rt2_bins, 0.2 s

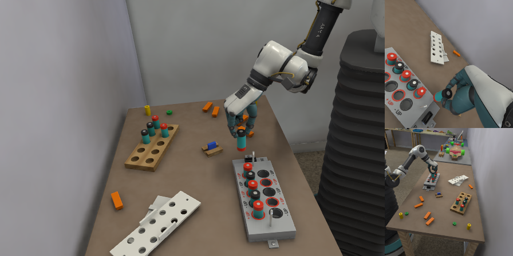R 416 -359 160, 0 -1 -100, 74 -67 0, 11, tips 15 28 124, 15 63 125, 7 45 63, -10 43 56, -22 41 51. Base. Camera 1097 -84 667, -70 -45 -55, -48 87 -10

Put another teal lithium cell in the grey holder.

0 130 145 129 129 128 157 255 128 128 128 128 128 128 128 128 128 128 128 128 128 128 128 128 128 128
